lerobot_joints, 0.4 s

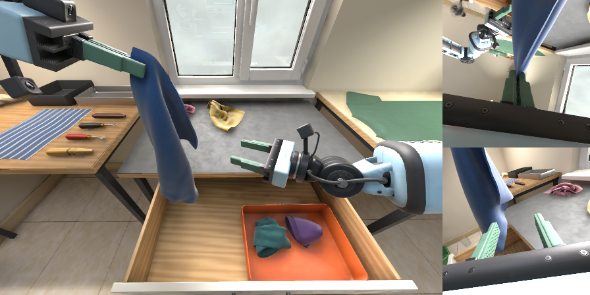R joints 142 51 -125 126 -63 -20 -28, 517 -52 339, 45 88 -12, 89 -46 -1, 60. L joints 141 59 -74 108 133 -56 -26, 503 135 543, 19 -88 -44, 98 22 -1, 3. Torso joints 258. Base. Head 0 43. Camera 241 0 610, 73 0 -68, 0 -100 0
{"right_j1.pos": 142.4, "right_j2.pos": 51.0, "right_j3.pos": -124.9, "right_j4.pos": 126.3, "right_j5.pos": -63.3, "right_j6.pos": -19.6, "right_j7.pos": -28.4, "right_grip.pos": 55, "left_j1.pos": 140.7, "left_j2.pos": 58.9, "left_j3.pos": -73.7, "left_j4.pos": 107.6, "left_j5.pos": 133.4, "left_j6.pos": -56.2, "left_j7.pos": -26.0, "left_grip.pos": 2, "t1.pos": 258.1, "forward.pos": 0.0, "left.pos": 0.0, "turn_left.pos": 0.0, "pan.pos": -0.1, "tilt.pos": 43.0}

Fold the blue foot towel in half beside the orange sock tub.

{"right_j1.pos": 146.3, "right_j2.pos": 40.4, "right_j3.pos": -128.0, "right_j4.pos": 133.2, "right_j5.pos": -31.9, "right_j6.pos": -40.2, "right_j7.pos": -51.9, "right_grip.pos": 52, "left_j1.pos": 140.6, "left_j2.pos": 58.9, "left_j3.pos": -73.7, "left_j4.pos": 107.5, "left_j5.pos": 133.6, "left_j6.pos": -56.2, "left_j7.pos": -26.2, "left_grip.pos": 0, "t1.pos": 258.4, "forward.pos": 0.0, "left.pos": 0.1, "turn_left.pos": 0.0, "pan.pos": 0.0, "tilt.pos": 43.0}
